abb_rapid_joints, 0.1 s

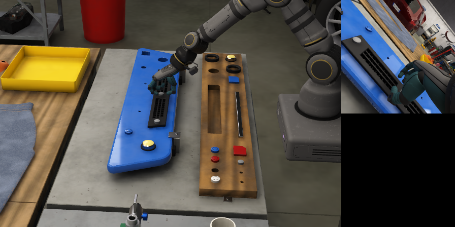R joints 25 33 11 103 39 12 -58, 561 -93 59, 1 0 -100, 100 8 1, 16, tips 14 20 91, 14 60 92, 5 37 62. Torso joints 526. Base. Camera 454 1587 969, 4 -86 -50, -100 -6 2
MoveAbsJ [25.1,33.0,10.7,102.9,38.7,12.2,-58.1], vmax, fine, tool0;
g_MoveTo 15.7;
Set_thumb [14.0,19.8,90.9];
Set_index [14.2,59.5,91.9];
Set_middle [5.4,36.8,61.9];
Set_torso [526.4];
Set_base [0.0,0.0,0.0];

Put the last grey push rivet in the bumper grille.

MoveAbsJ [18.2,24.5,11.3,116.8,41.7,3.7,-52.3], vmax, fine, tool0;
g_MoveTo 16.0;
Set_thumb [14.0,19.6,91.0];
Set_index [14.2,59.6,91.9];
Set_middle [5.4,37.1,61.3];
Set_base [0.1,0.1,0.0];
